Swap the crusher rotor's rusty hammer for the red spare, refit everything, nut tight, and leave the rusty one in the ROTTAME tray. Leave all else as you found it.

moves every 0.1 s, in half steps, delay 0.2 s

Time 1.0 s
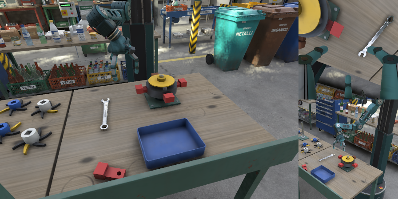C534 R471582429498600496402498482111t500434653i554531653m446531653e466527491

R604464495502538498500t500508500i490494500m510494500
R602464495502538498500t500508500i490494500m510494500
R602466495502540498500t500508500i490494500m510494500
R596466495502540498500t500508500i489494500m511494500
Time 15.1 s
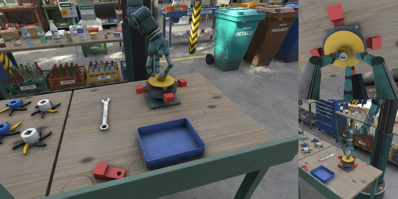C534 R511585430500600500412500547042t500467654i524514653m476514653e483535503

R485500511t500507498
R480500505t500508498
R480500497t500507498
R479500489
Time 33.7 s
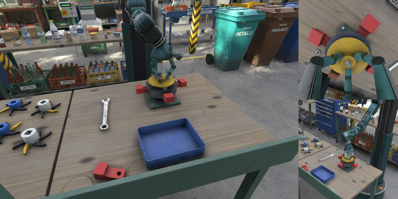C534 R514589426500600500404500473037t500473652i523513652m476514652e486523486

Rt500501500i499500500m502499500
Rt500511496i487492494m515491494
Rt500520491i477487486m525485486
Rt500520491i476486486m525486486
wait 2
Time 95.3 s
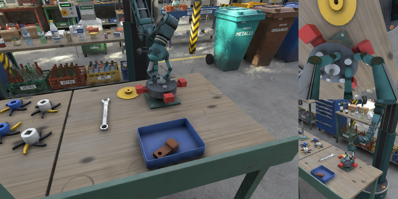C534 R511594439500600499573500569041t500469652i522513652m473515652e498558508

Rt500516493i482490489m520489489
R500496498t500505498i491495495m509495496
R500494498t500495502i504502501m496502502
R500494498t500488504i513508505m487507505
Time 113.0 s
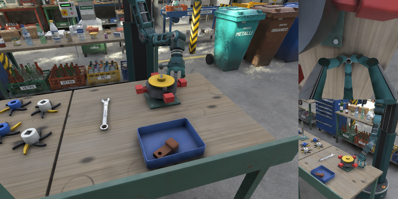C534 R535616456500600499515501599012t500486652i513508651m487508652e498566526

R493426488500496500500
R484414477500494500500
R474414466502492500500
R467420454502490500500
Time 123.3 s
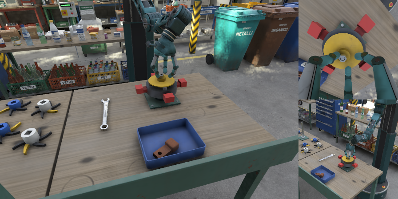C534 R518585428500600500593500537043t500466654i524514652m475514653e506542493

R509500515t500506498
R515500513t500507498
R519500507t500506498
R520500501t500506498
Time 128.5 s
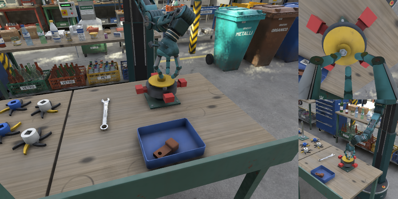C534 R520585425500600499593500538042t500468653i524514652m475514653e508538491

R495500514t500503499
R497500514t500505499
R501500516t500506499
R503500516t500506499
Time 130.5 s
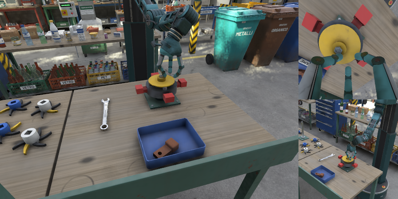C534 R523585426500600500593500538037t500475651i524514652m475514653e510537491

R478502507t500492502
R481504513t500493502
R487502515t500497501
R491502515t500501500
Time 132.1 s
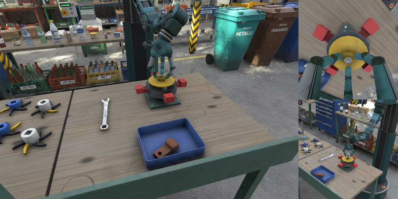C534 R514585426500600500593500538040t500471653i525514652m475514653e505541492

Rt500455497i540523497m461523497
Rm473516495
Rt500487496i514508496
hold
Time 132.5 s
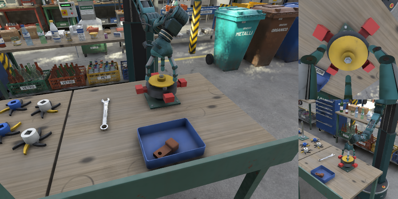C534 R514585426500600500593500538134t500423655i565537655m436537655e505541492

hold
hold
R500486500t500506501i498499500m502499500
R500470500t500514501i493496500m507496500
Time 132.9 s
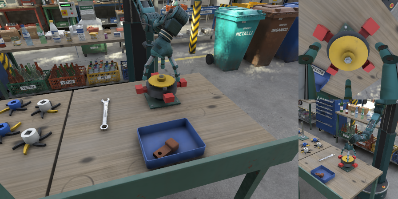C534 R514585426500600500593500538147t500415652i573542652m427542653e505541492

R500464500t500513500i490494500m510494500
R500468500t500509499i490494499m509495499
R500480500t500505499i490494499m509495499
Rt500504500i490494500m509495500
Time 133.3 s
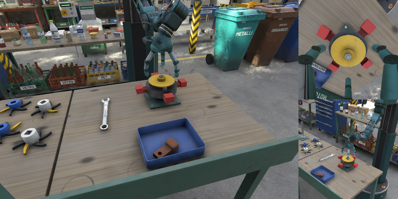C534 R514579426500600500593500538129t500429653i564537653m436537653e505540491

Rt500504500i489493500m510494500
R500500500t500506500i489493500m511494500
Rt500507500i489494500m510494500
Rt500508500i489494500m510494500
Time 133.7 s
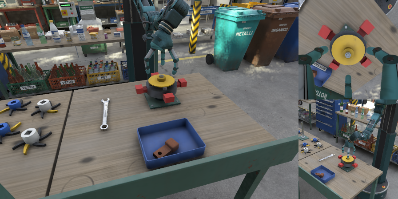C534 R514578426500600500593500537106t500435652i551529652m448530653e505539491

R500494500t500508500i489494495m510494498
R500482500t500509500i490494491m510494494e500482500
R500466500t500509500i490494486m510494489e500464500
R500454500t500510499i490494489m511494486e500454500
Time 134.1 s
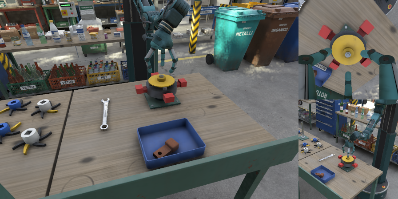C534 R514577426500600500593500537078t500445652i537521649m460523651e505539491

R500448502t500512493i491495493m510494490e502454498
R500448500t500512489i497498498m505497495e502456498
R500456500t500512486i497498499e500458498
R500462500t500511491m503498500e500460500
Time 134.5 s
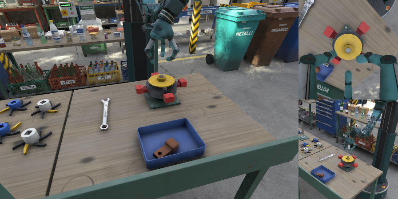C534 R514566426500600500593500537049t500459648i525514637m474515637e505530490

R500462500t500508497i499500500m501500500e500460500
R500460500t500498504i496498498m505497498e500460500
R500460500t500500501i491495495m509495495e500460500
R500460500t500496499i500500501m501500500e500460500
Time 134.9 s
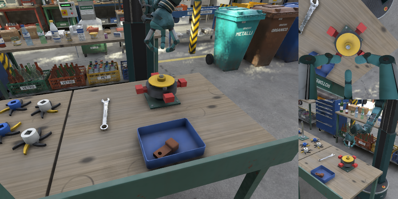C534 R514557426500600500593500538038t500472638i523513636m476514637e505522490

R500462500t500504496i503502502e500460500
R500470500e500462502
R500482500e498474502
hold
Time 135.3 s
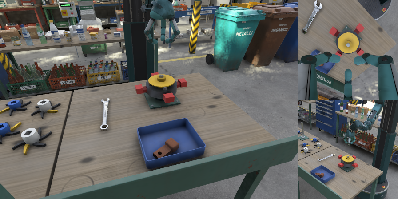C534 R514549426500600500593500537035t500471637i521512636m479512636e505513490

Rt500501500
hold
hold
B501500500
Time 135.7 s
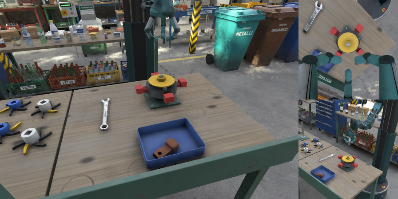C534 R514548426500600500593500538035t500473636i523513636m478513636e505509491

B506500500
B516500500
B529500500
B540500500
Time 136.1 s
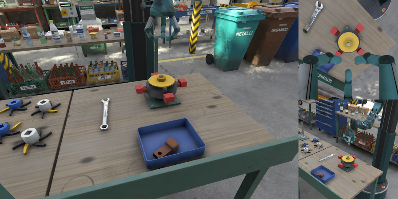C534 R514547425500600500593500537035t500474636i523513636m478513636e505510490

B549500501
B556500501
B561500501
B565500500
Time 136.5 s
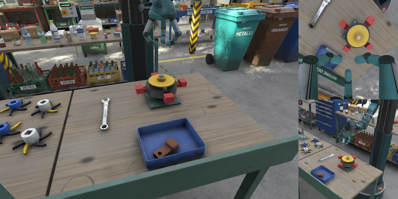C534 R513547406500600500593500538035t500474636i523513636m478513636e504510474

B565500500
B564500500
B560500501
R500500502 B554500501
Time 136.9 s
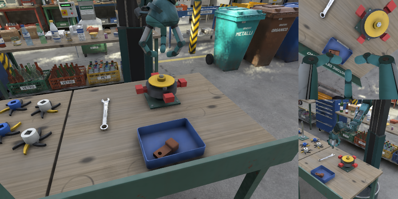C534 R511547378500600500593500538035t500474636i523513636m478513636e502509446

B546500500
B537500500
B526500500
B515500500
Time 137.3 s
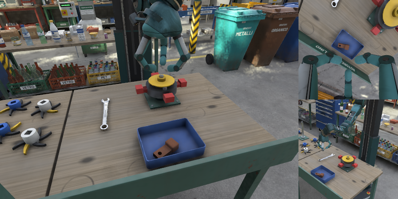C534 R509548355500600500593500538035t500474636i523513636m478513636e500510422

hold
hold
hold
hold
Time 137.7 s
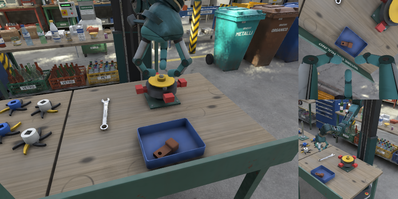C534 R509548350500600500593500538035t500474636i523513636m478513636e499510414

hold
hold
R491518493497514492500
R481536491495528482500
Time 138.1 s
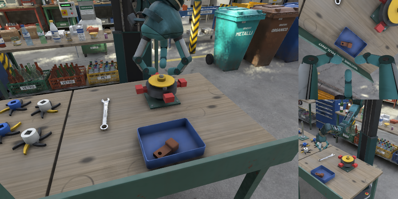C534 R509548351500600500593500538035t500474636i523513636m478513636e499510415

R467556488490546473500
R459568485488560467500
R451570485490568467500
R447566488494570468500
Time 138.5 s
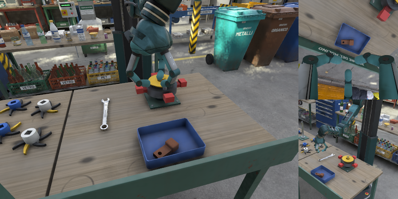C534 R504557348515599493598487513035t500474636i523513636m478513636e494512415

R445562494494572470500
R444558500496572472500
R440554504498572476500
R436554508502574478500
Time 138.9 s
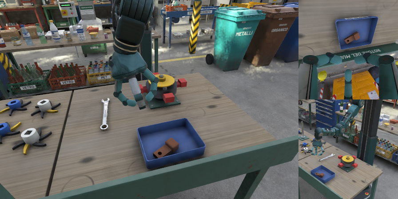C534 R493571345529593475586464464035t500474636i523513636m478513636e483518417

R435554516505574480500
R435552520507574481500
R436550526509576481500
R438550534511576483500
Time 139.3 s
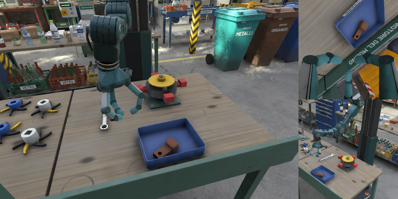C534 R480583348526589461547453425035t500474636i523513636m478513636e473523422

R439550542513574483500
R441548548517572485500
R446548554521572485500
R452546559521572485500
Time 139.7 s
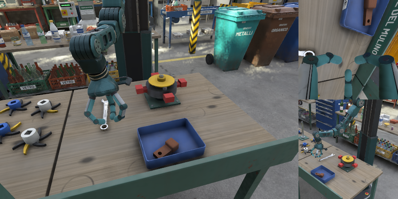C534 R466594356515589458493458409035t500474636i523513636m478513636e466528428

R458544565523572484500
R464540567525568484500
R476532558523554488500
R485522541517538491500
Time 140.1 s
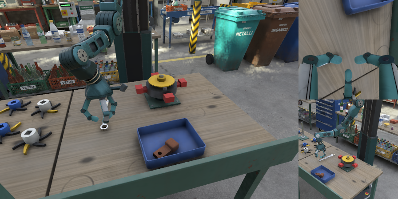C534 R456604369505595468442477422035t500474636i523513636m478513636e461532435

R494512522510520495500
hold
hold
R500498500500500500500
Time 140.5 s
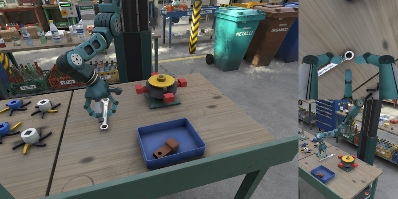C534 R453608377504597478423489437035t500474636i523513636m478513636e458533439

hold
R500502500
R498516502
R498528502
R498538502
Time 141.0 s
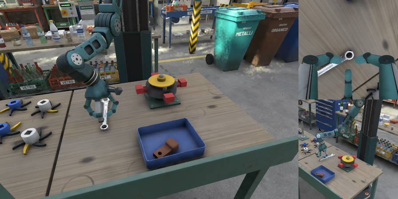C534 R453608377504597478423489437035t500474636i523513636m478513636e458534439

R498542502
R498536502
R500522500
R500510502
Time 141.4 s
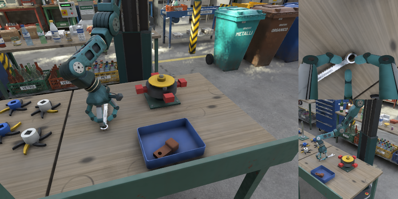C534 R453616378504597478423489437035t500474636i523513636m478513636e457532437

hold
hold
hold
Rt500503500i499499501m502499500
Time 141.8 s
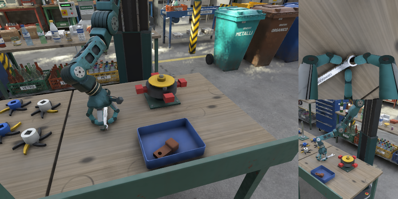C534 R452619378504597477423488437035t500474636i522513635m478513636e457531435

Rt500508500i494497501m507496500
Rt500511500i491495501m510494500
Rt500510500i491495501m510494500
Rt500500498i498499498m503498497
Rt500504494i492496492m510494491
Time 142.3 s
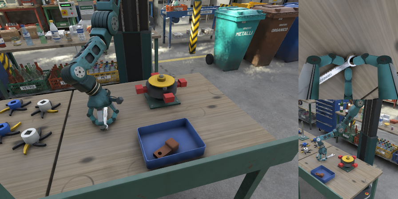C534 R452619378504597477423488437022t500481636i518510636m483510636e457531435

Rt500511490i486492486m517490484
R500500498t500512491m517490485
hold
Ri487492489m517490485
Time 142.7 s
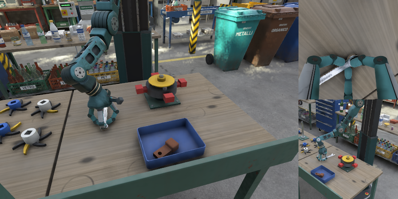C534 R452619378504597478423489437015t500483634i512507633m486508635e457531435

hold
hold
R500490500504500500500t500508495i491495493m513492490
R500480498506502502500t500507495i493495494m511493491
R502466496508500501500
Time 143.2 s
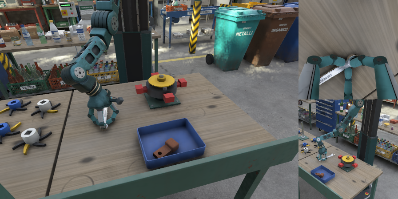C534 R452619378504598478423489437015t500483634i512507632m486508635e456531435

R510454495510500501500t500507495
R535440480506500504500
R562428466502500504500t500508494i492495494m513492489
R585428460500500504500t500510493i490494492m515491487
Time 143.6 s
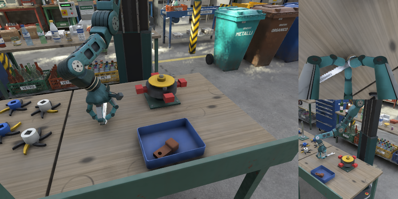C534 R454611377503599484423492436015t500483635i512507632m486508635e457531434

R600436461498500504500t500511492i488492490m517490485
R608444469t500512492i488492490m517489485
R609446477500498500500i488492490
R613450484i488492490
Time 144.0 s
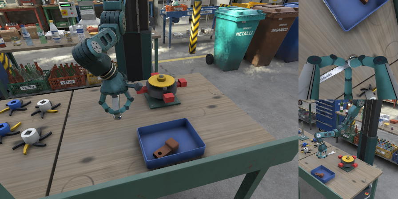C534 R473596368499598483424488436015t500483635i512507632m486508635e466531433

R616454494500498498500
R617458506
R617460514502496496500
R616466522
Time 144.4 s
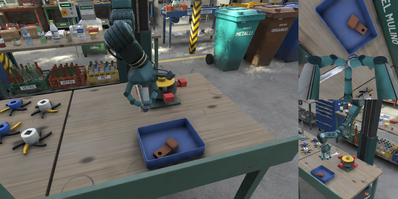C534 R498586366500598482424488436014t500483635i512507632m486508635e476529430

R610474529504496496500i488492490m517489484
R586492528504496496500
R558506522
R527508514
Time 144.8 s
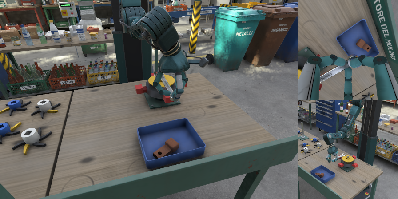C534 R523579371502599484426491433014t500483635i512507632m486508635e486528431

R506504506
R498500500
Ri488492490m517489484
Ri488492490m517489484
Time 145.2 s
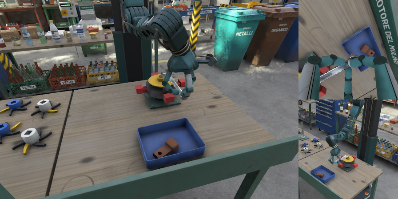C534 R528581373503599484426491433014t500483635i512507632m486508635e489528432

R500506502504498500500i488492490m517489483
R498514504i488492490m517489483
R496520506504500500500i488492490m517489483
R497526508504498500500i488492490m517488483
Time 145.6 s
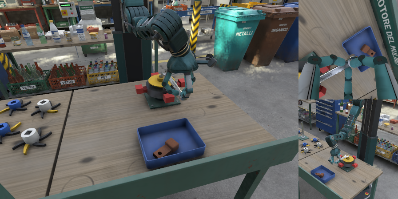C534 R528582373503599485427492432014t500483635i512507632m486508635e489528432

R497528508i488492490m517488483
R497526508i488492490m517488483
R495518512i488492490m517488483
R493508517i488492490m517488483
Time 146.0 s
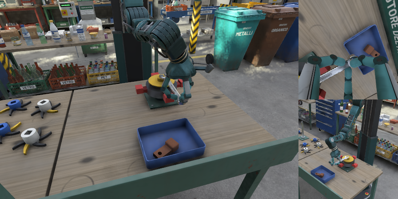C534 R527588375504599487427494432014t500483635i512507632m486508635e489529432

R489502519i488492490m517488483
R489500519i488492490m517488483
R491498515i489491490m517488483
R495498510i489491490m517488483
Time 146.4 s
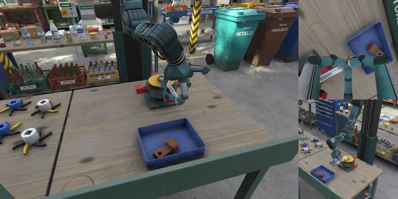C534 R526590378504599487427494432014t500483635i512507632m486508635e488531435

R496498504i489491490m517488483
R498500502i489491490m517488483
Ri489491490m517488483
Ri489491490m517488483
Ri489491490m517488483
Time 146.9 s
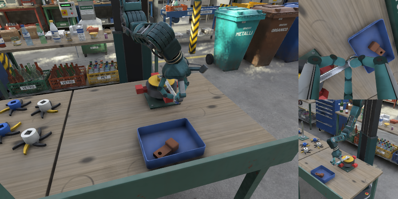C534 R525590380504599487427494432014t500483635i512507632m486508635e486533438

Ri489491490m517488483
R500498502i489491491m516488483
Ri489491491m516488483
Ri489491491m516488483
Ri489491491m516488483
Ri489491491m516488483
Ri489491491m516488483
R494498500502502498500i489491491m516487483
R482498497504510494500i489491491m516487483
R466498494504520494500i489491491m516487483
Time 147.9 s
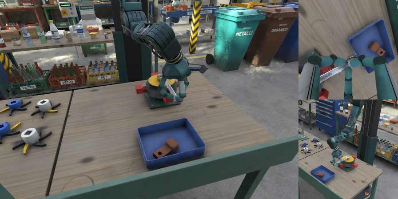C534 R525590380504599487427494432014t500483635i512507632m486508635e486533438

R452498495502530496500i489491491m516487483
R444498498502534498500t500512491i489491491m516487483
R440498500502536500500i489491491m516487483
R440500506502536502500i489491491m516487483
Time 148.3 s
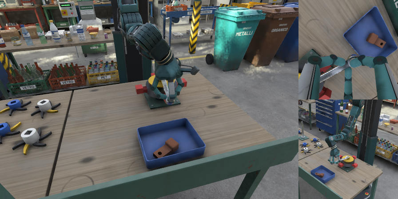C534 R517590379505599487416497445014t500483635i512507632m486508635e482535440

R443498510502536500500i489491491m516487483
R443498514502536500500i489491491m516487483
R443498518500536500500i489491491m516487483
R445498522500536500500i489491491m516487483
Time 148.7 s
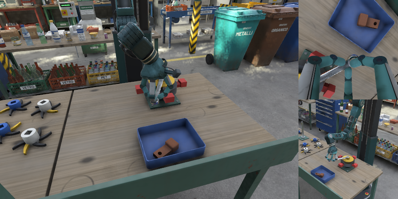C534 R504590380502599486405498470014t500483635i512507632m486508635e477538447

R446498526502536500500i489491491m516487483
R448500530502538500500i489491491m516487483
R450500533502538500500i489491491m516487483
R458500531502532500500t500512490i490491491m516487483
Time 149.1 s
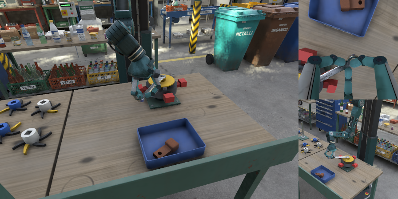C534 R492589385498599486400497497014t500483635i512507632m486508635e473541457

R470498526502524500500i490491491m516487483
R481498519502516500500i490491491m516487483
Ri490491491m516487483
R498500504i490491491m516487483
